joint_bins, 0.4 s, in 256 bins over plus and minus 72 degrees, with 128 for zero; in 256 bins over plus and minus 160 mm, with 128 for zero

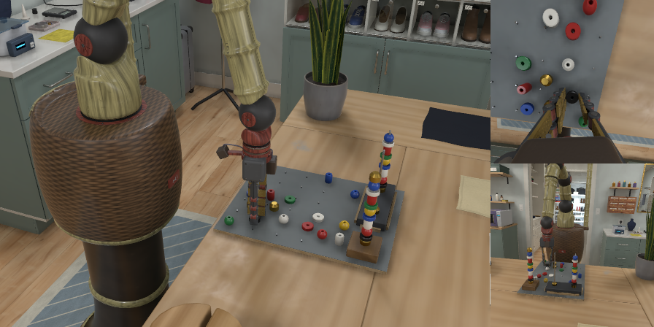R joints 9 18 42 105 1 16 -20, 458 -64 37, -1 0 -100, 18 -98 0, 28. Torso joints 378. Base. Camera 800 -1043 833, -30 79 -53, 94 35 0

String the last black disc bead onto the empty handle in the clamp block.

128 127 127 129 129 129 128 34 128 128 128 128
